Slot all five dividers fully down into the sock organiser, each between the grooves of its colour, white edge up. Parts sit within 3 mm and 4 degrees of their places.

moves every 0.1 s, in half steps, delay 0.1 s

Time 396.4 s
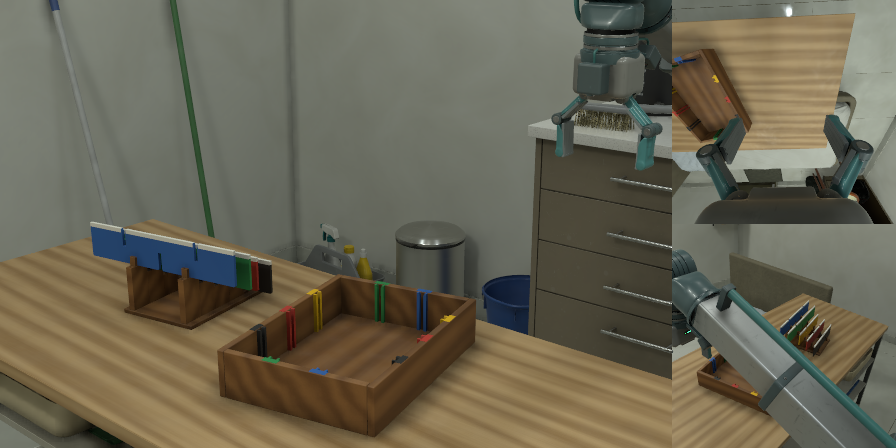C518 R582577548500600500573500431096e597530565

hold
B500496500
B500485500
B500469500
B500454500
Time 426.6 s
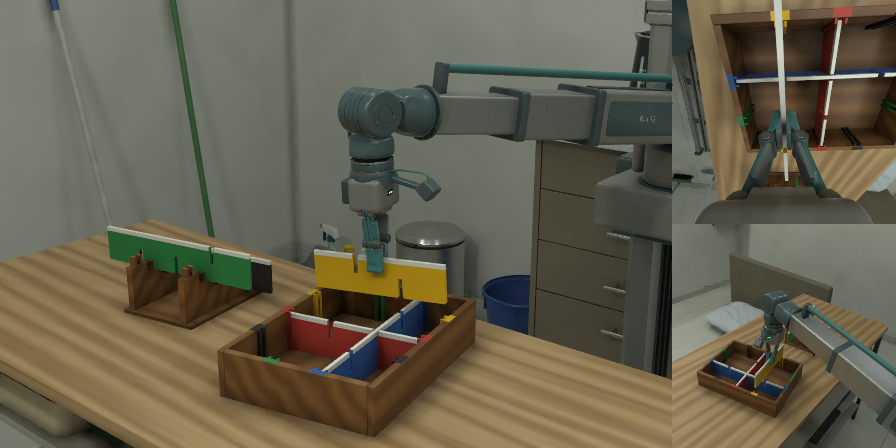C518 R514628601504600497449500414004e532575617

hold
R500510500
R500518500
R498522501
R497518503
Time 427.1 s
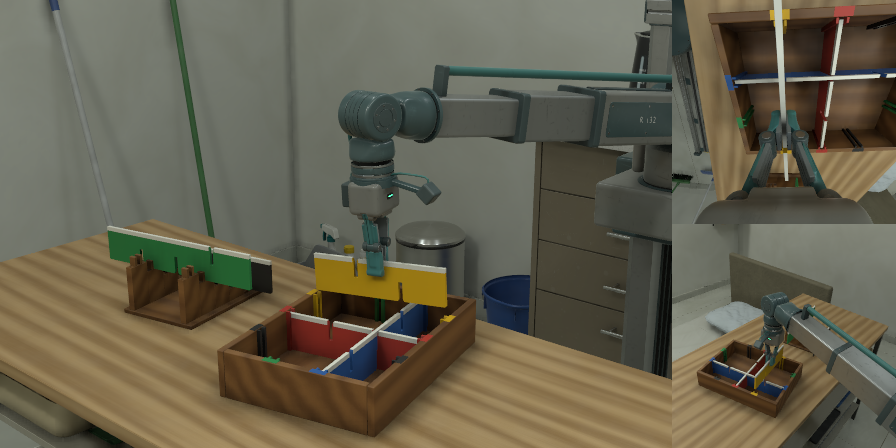C518 R514629601504600497450500414004e532576617

R497514503
R498514501501500502500
R500518500503500503500
R502526499503500503500
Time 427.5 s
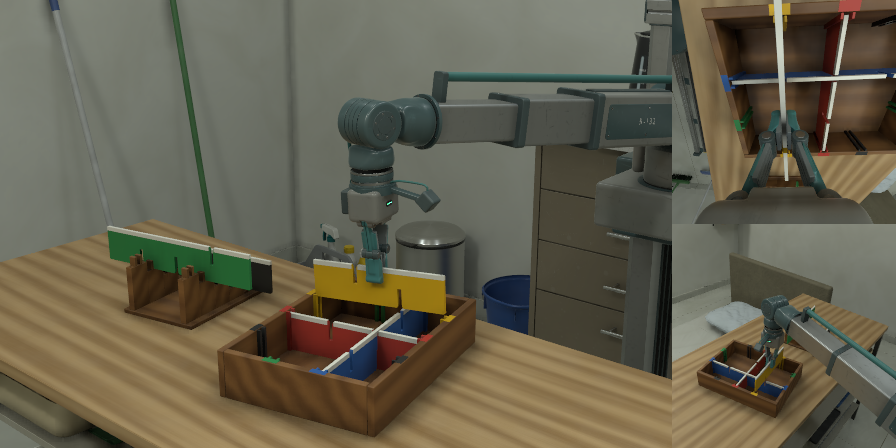C518 R514632601504600498450500414004e532578617

R502536499501500504500
R502544499501500504500
R502552499
R502554499
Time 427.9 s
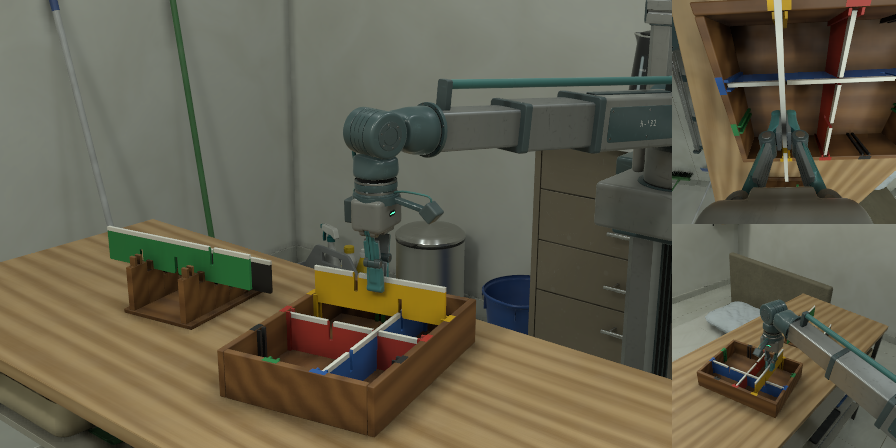C518 R514636601501600499450500414004e533582616

R500554500
R500552500
R500546500
R500538500
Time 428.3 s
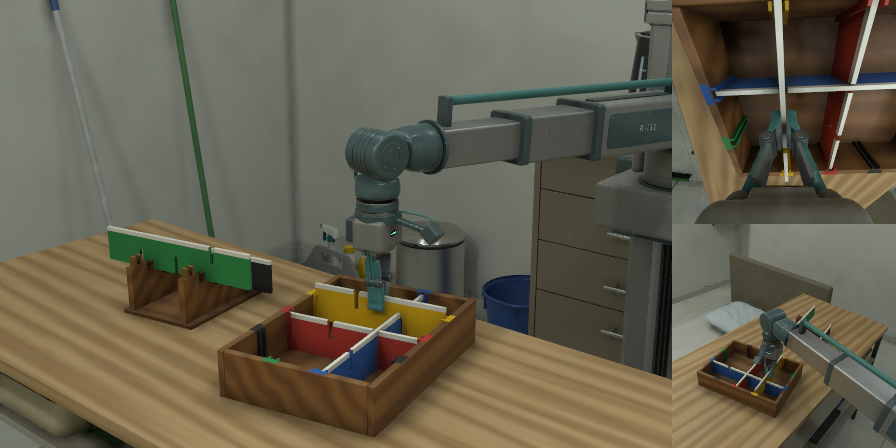C518 R514644601500600499450499414004e534588616

R500526500
hold
hold
hold
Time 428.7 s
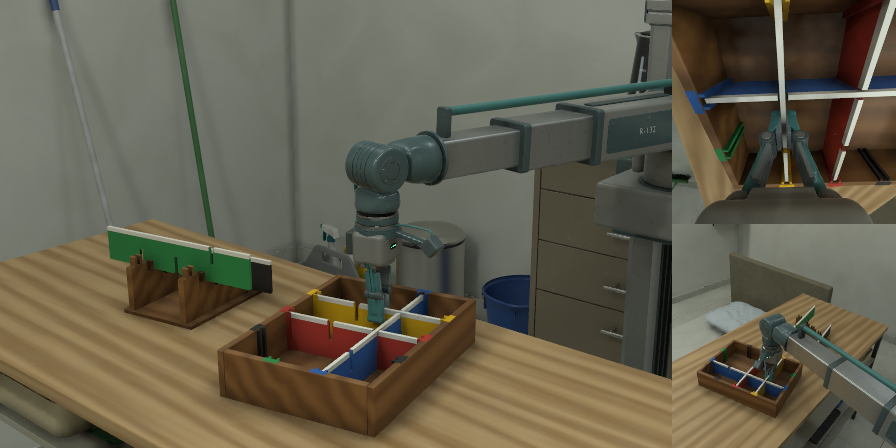C518 R514648601500600499450499414004e534592616

R500506500501500502512
hold
R500504500
R500500500
R500482500500500500500
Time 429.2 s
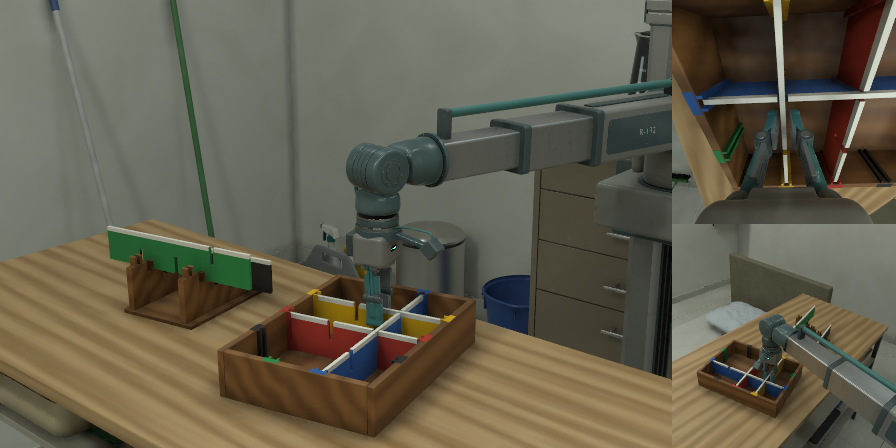C518 R514649601500600500450500414018e534592616

R500466500
R497444503
R488426507
R464416520
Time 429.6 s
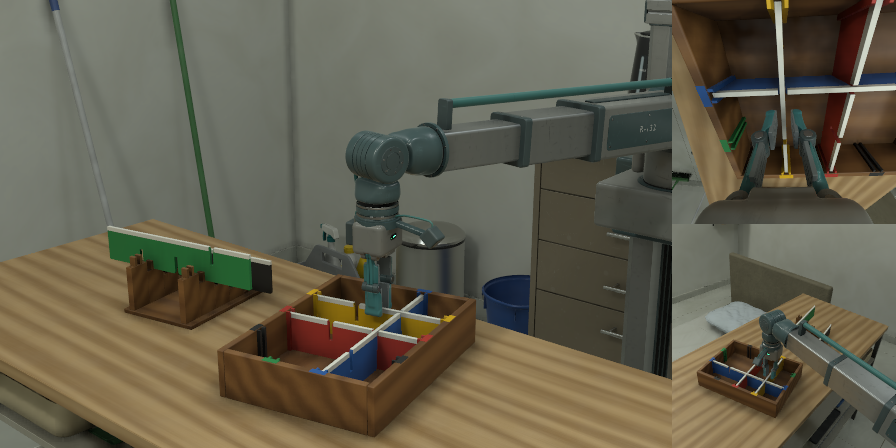C518 R514642601500600499450500414018e534589616

R436418533
R403428550
R381438563500502500500
R364452572
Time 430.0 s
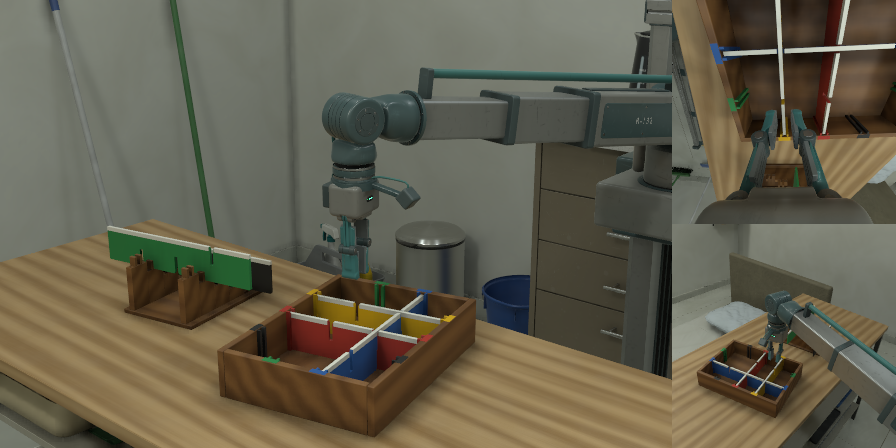C518 R503629607500600499450499414018e526577619

R359460574500504500500
R357468575
R357470575
R355472577501502502500
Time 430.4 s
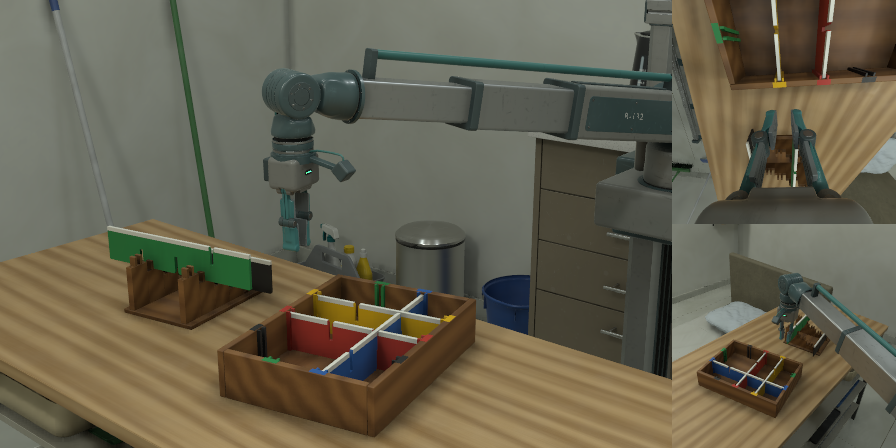C518 R480623619500600499448499415018e505570629

R355472577501502502500
R355472577501504502500
R357474578
R357474575
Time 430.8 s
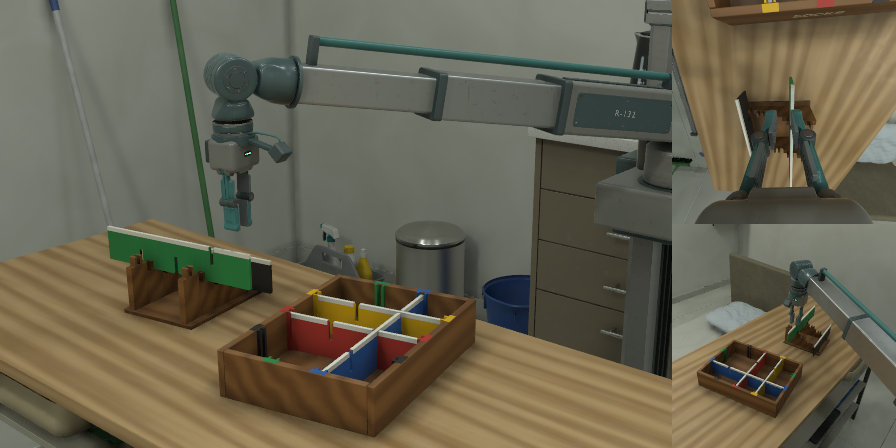C518 R456618631500600499447500415018e482566639

R359476574501502502500
R372482568
R387490561
R415500545
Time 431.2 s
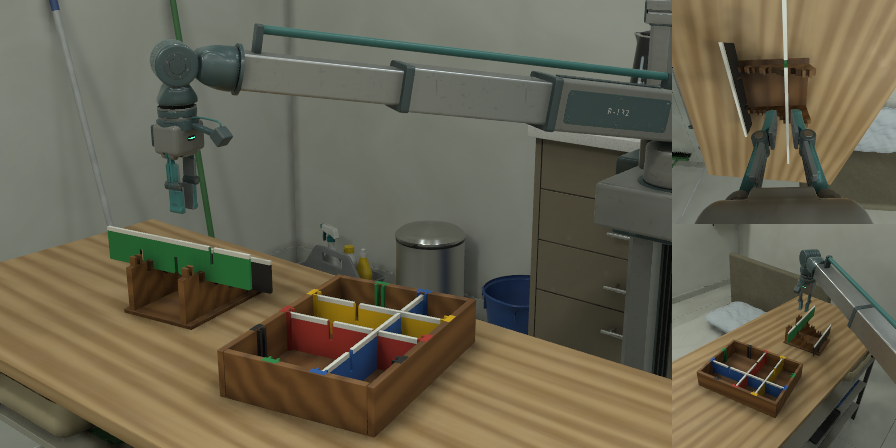C518 R434614644500600500446500416018e459562650

R440510532
R469516516500500500500
R486520509
hold
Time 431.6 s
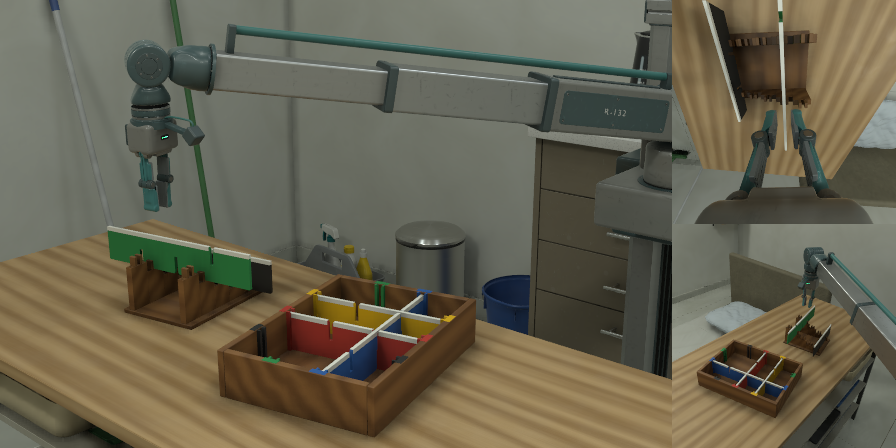C518 R424616649500600500446500416018e448562655

R500508500
hold
hold
R500500500
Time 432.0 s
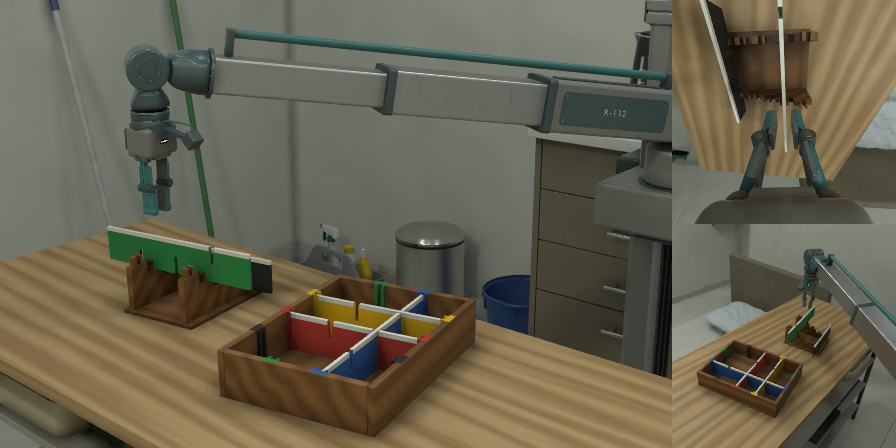C518 R424617649500600500446500416018e448564655

R500502500
R500514500
R500530500
R500550500
R500564500
